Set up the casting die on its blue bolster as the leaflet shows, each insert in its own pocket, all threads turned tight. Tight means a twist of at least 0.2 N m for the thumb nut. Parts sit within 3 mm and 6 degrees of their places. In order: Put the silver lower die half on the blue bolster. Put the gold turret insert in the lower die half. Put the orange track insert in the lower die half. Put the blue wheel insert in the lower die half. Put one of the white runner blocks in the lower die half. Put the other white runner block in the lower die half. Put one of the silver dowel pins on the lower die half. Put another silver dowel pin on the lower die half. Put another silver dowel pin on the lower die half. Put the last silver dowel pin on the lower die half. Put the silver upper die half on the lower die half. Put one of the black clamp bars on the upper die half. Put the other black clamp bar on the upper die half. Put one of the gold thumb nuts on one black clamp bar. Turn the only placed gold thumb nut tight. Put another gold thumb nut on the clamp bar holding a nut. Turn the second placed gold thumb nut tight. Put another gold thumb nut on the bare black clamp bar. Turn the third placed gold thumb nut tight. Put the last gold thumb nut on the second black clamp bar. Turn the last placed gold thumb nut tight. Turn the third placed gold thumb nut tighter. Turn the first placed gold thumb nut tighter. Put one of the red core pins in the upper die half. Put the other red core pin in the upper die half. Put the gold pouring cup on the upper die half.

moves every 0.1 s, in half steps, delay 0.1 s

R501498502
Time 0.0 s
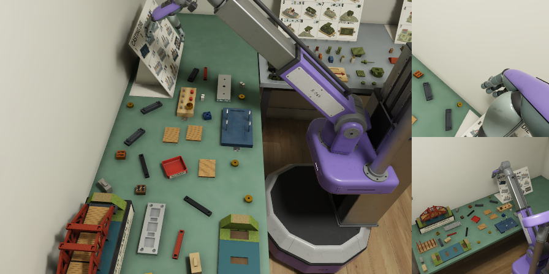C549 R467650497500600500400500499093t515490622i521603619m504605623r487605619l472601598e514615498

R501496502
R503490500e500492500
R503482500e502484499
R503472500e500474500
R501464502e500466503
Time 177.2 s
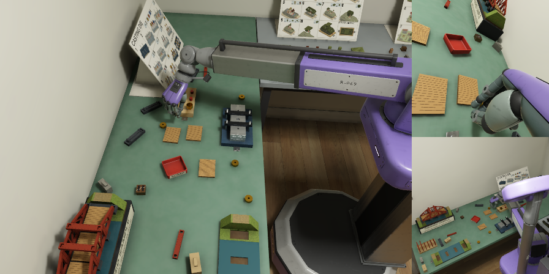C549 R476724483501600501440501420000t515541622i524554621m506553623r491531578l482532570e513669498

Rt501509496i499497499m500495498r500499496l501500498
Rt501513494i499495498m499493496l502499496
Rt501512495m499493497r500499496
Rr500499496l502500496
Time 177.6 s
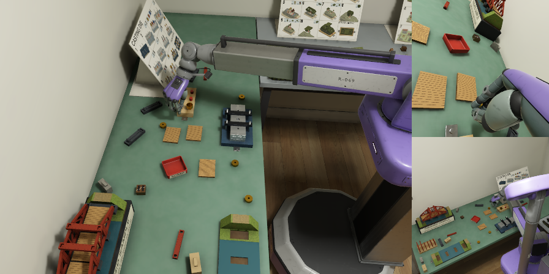C549 R476723486500600500440500420000t515544621i524553620m506551622r491531575l483531567e512668500

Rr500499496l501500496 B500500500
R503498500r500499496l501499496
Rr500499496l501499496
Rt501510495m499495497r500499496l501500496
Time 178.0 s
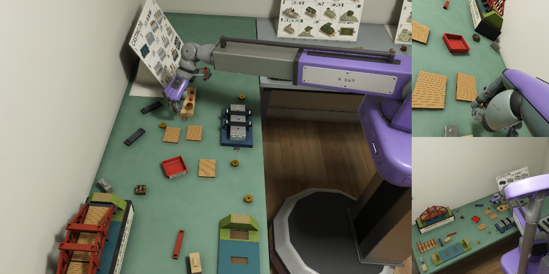C549 R476723486500600500440500420000t515545621i524552620m506551623r492530571l483530562e512668500

Rr500499496
R496498498500502500500t501509496i499497499
R480500490500508500500t501500498i500503501m500503500r500500501l500500502
R460502480500516500500t500486501i502513503m500516502r500502506l500501509
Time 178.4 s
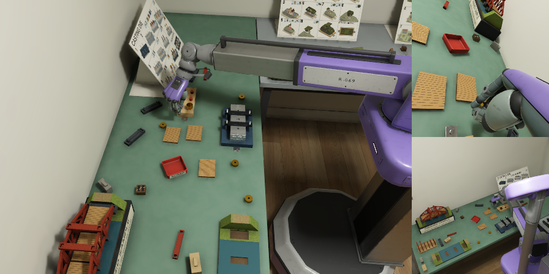C549 R476723486500600500439500421000t515545621i524553620m505550622r492529568l484531558e512668500

R439508471501524502500t500477501i501518502m500520501r500501506l499501507
R429518468501528502500i500514501m501517500l499501505
R444532474500522503500i499510500m501510499r499501503l499500502
R468540484498514501500i499504499r499501503l500500502
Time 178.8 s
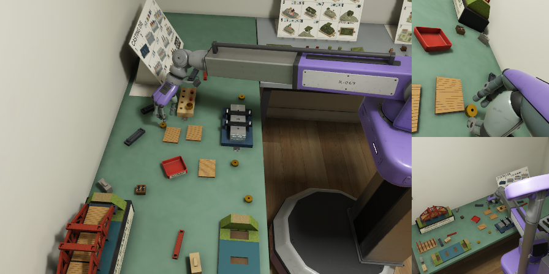C549 R464725480501600500427501431030t515524622i525569623m505570623r492530574l483531566e505670494

R488528494l500501502
Rr500501502l500501502
Rl500501502
R503498500501500502500l500501502
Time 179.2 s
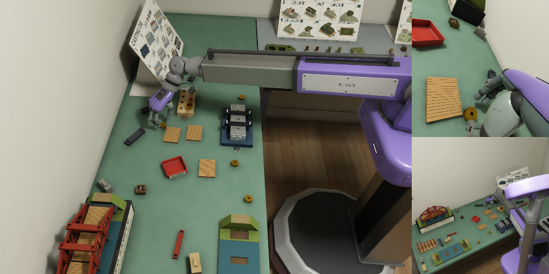C549 R461730479500600500425500434036t515522622i524573623m506573623r491531578l482532568e502675492

Rl500500503
Rl500500502
R503506500
R501520502500502500500
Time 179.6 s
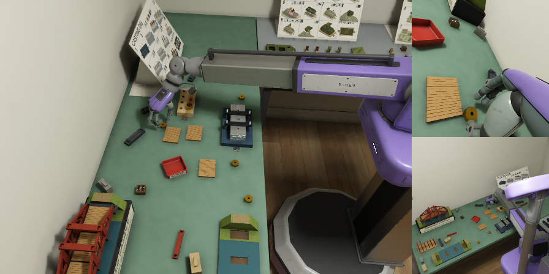C549 R461730479500600500425500434036t515521622i524573623m506573623r491532579l482532570e502675491

R501526502
R501522502
R503512500
hold
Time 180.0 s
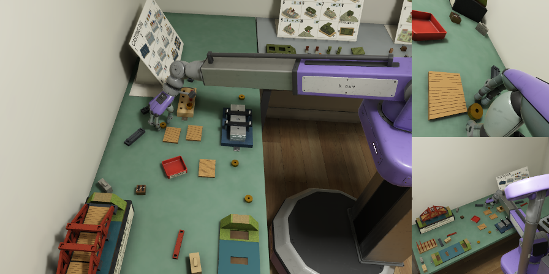C549 R461735479500600500424500435036t515521622i524573623m506573623r491532579l482532570e502679491

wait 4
R501496502
hold
hold
Ri500502500
Rt500504500i500499500m500497500
Rt500505500i500497500m500496500
Rm500496500
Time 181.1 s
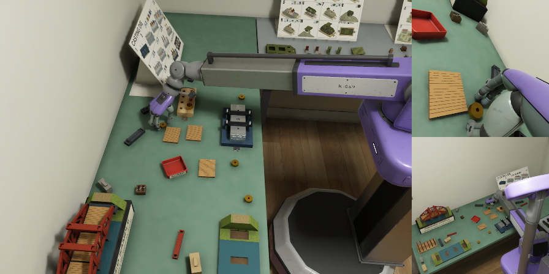C549 R461735479500600500424500435034t515523622i524573623m506572623r491532579l482532570e502679492

Rt500504500i500497500m500496500
Rt500504500i500497500m500496500
Rm500496500
Rt499504500i500497500m500496500
Rt499504500i500497500m500496500
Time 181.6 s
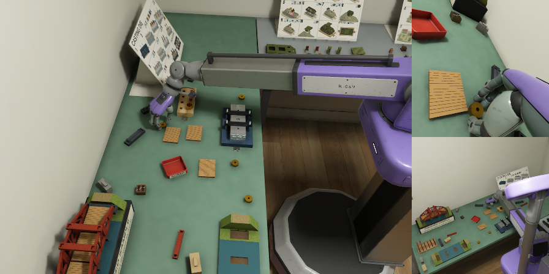C549 R461735479500600500424500435023t516529622i524568623m506566623r491532579l482532570e502679492

Rt500499500m500498500
Ri500497500m500501500
Ri500497500
Ri500497500
Rt500504499i499501500m500498499
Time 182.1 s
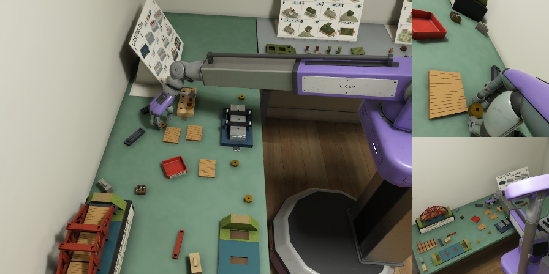C549 R461735479500600500424500435022t515528622i524564623m506565623r491532579l482532570e502679492

Rt500508498i499499500m500495499r500499497l501500498
Rt500506498m500496499r500499496l501499496
Ri500497499
R503492500t500506499i500496499m500496499r500499496l501499496
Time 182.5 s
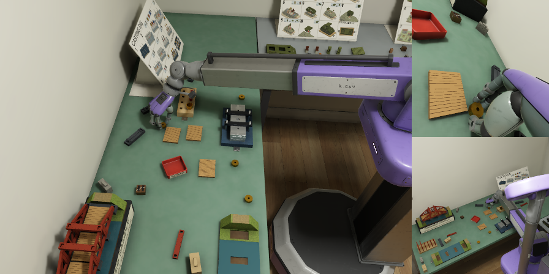C549 R461735479500600500424500435020t515530622i524565623m506564623r491531577l482532568e502679492

R503480500t501507499r500499496l501499496
R504464499500496500500r500499496
R506448498500492500500t501508498i499496499m500495498r500499496l501500496
R517440493500476500500i499495499r500499496
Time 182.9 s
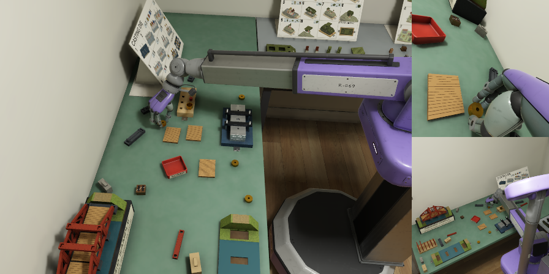C549 R461731479500600500425500434019t515530622i524565623m506564623r491530572l483530563e502676492

R530436487500454500500
R543448481500432500500t500509497r500499496l500500498
R552468479500420500500t500510497i499495499m500495498r500499496l500500498
R553486478499416498500t500512496i499494499m500494498r500500496l500500498
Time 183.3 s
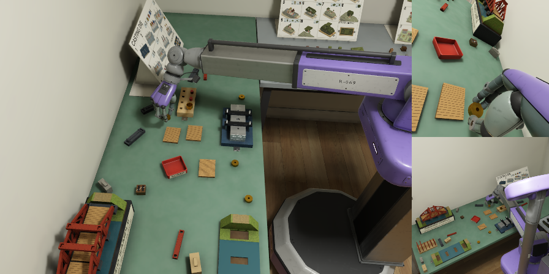C549 R466721477499600501445500416019t515530622i524564623m506563623r492529569l483531560e501667493

R549494479499424498500r500500496
R541496482499436498500
R534496485499448498500r500500497l501500500
R523498491500464497500
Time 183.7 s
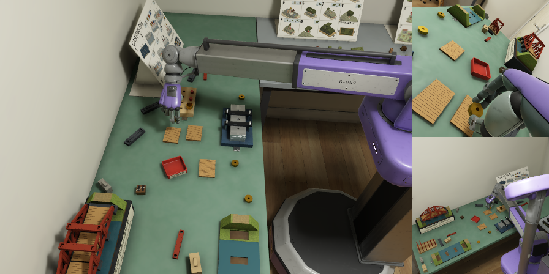C549 R476719472499600500497500400018t515531622i524564623m506563623r492528565l483531557e497665492

hold
R504498499499496498500
Rt500507498i499496499m500495498
hold
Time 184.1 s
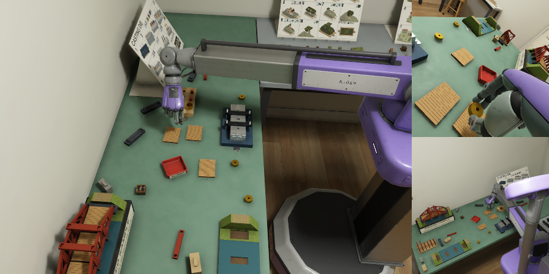C549 R478719471500600500509500400018t515531622i524564623m506563623r492528565l483531557e495665490

Rr500501498 B499499500
Ri500496499 B491497500
B476494500
R506494501 B462491500
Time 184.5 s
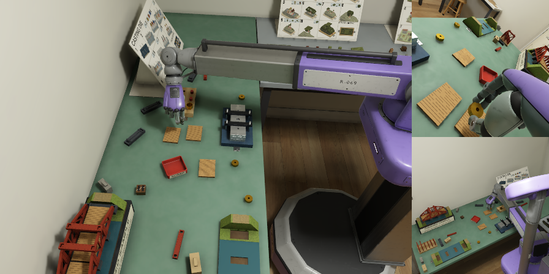C549 R478720472500600500509500400019t515530622i523564623m506563623r492529565l483531557e497665491

B452488499
B448487499
B450488500
B458490500
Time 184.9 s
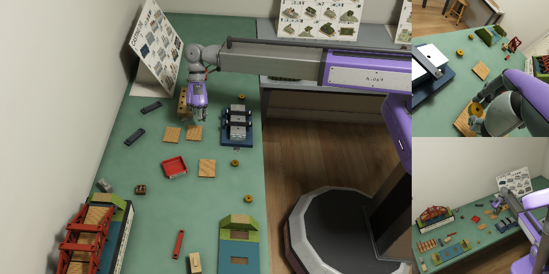C549 R502719476500600500508500400019t515530622i524564623m506563623r492529565l483531557e516665495

B469493500
B484496500
hold
hold
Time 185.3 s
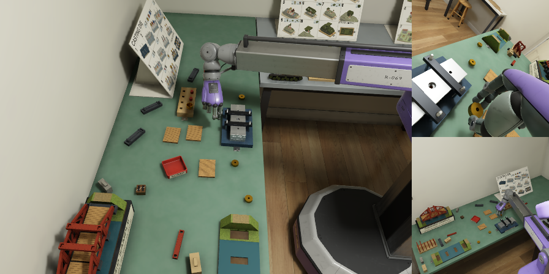C549 R513719478499600500508500400019t515530622i524564623m506563623r492529565l483531557e530665497

hold
hold
R509480498500492500500t501508498
R514464495500480500500
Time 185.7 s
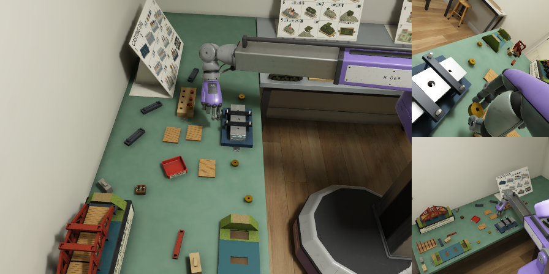C549 R512719478500600500509500400019t515530622i524564623m506563623r492529565l483531557e530665497

R528462487500460500500
R539474481500444500500
R543488478500434500500t501510497m499495498
R542496479500434500500t501511497i499495499m499494498
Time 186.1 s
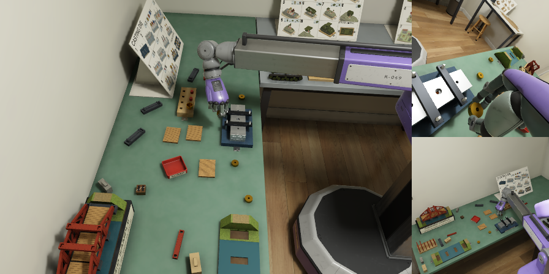C549 R517713475499600500537500407019t515530622i524564623m506563623r492529565l483531557e528660493

R535502484500446497500t501512496
R526506488500462497500
R514506495500480497500i499494499
R506506498500492500500t501509497i499495499
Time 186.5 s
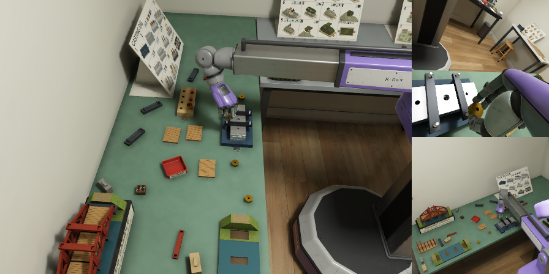C549 R523714472500600500563500423018t515531622i524564623m506563623r492529565l483531557e527661485

Rt500507498m500495498
R503500500
Ri500496499
Rm500496499
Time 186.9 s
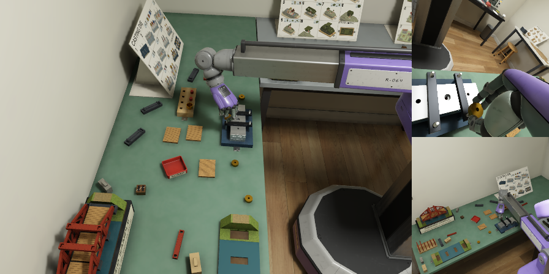C549 R523715472500600500566500425018t515530622i524564623m506563622r492529565l483531557e527661484

hold
hold
hold
R504498499
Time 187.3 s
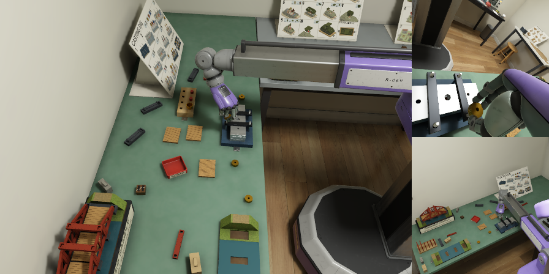C549 R523715472500600500566500425018t515530622i524564623m506563623r492529565l483531557e527661484

hold
hold
hold
R498498501
R496500501499500498500
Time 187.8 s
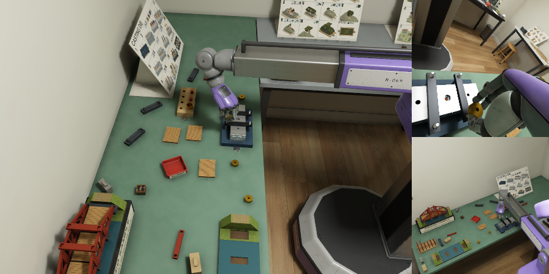C549 R524715472500600500566500425018t515530622i524564623m506563623r492529565l483531557e527662484

R496502501
R500504500
R503504500
R503502500
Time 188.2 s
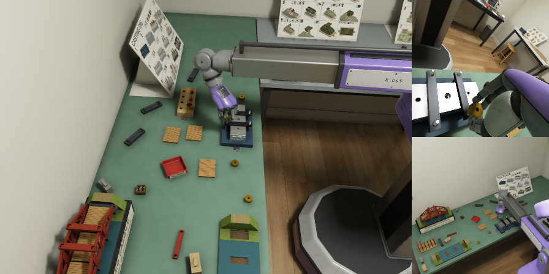C549 R523716472501600499566499425018t515530622i524564623m506563623r492529565l483531557e526662484

R501502502
R501502502
R503504500
R503504500
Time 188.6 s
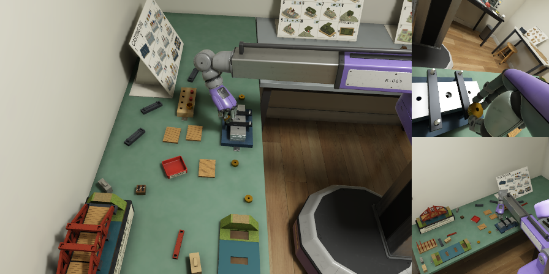C549 R523717472501600499566499425018t515530622i524564623m506563623r492529565l483531557e526663484

hold
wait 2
R503500500t499510497m500494497
R503504500
R503506500i499495499
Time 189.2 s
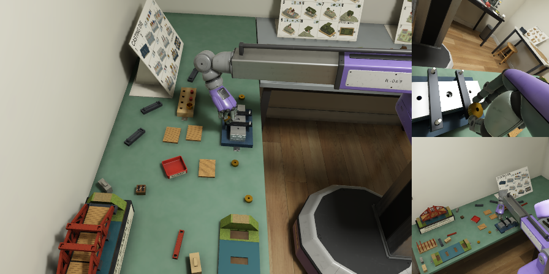C549 R523718472501600499566499425018t515530622i524564623m506563623r492529565l483531557e526664484

R503506500t500510497
R503502500498504501500t501510497
R501500502498514501500t501511497m500494498
R500500503501552502500
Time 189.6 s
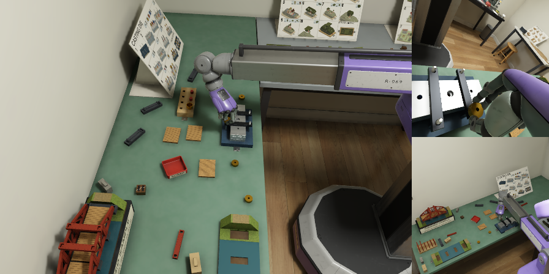C549 R523719472500600499566499424018t514530622i524564623m506562622r492529565l483531557e526665484

R501500504501592502500
R504500505500616500500i499494499
R504500505498622501500t502512496i499493498m500492497
R505500504498622501500t502513495i499492498m500491496
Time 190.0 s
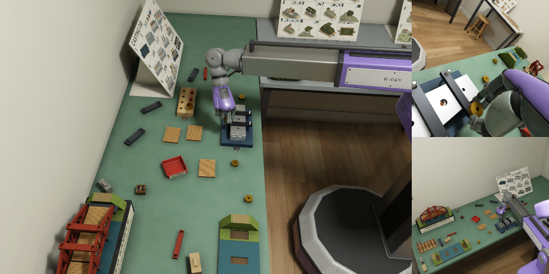C549 R523719472500600500520500402017t514531622i524564623m506563623r492529565l483531557e537665491

R505500504500624503500
R507500502501624502500t502513496
R506498501501624502500
R506500501501624502500
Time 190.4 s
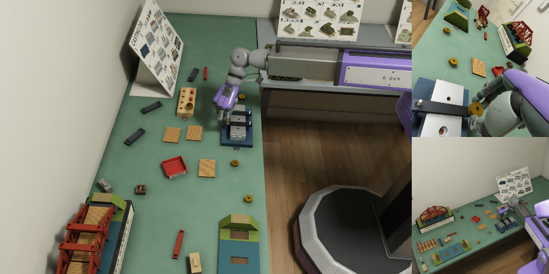C549 R523719473500600500442500419017t514531621i525564623m506563622r492529565l483531557e559665489

R507500500501622502500
R507500500501616502500
R506500498502610503500
R505500496502608503500
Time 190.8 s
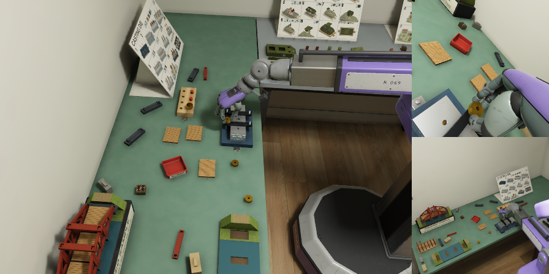C549 R524719473501600500401501487017t514532621i525565623m506563622r492529565l483531557e574664473

R504500495503606500500
R502500496502608499500t503512496i498491498
R500500497503616500500
R500500497503620500500
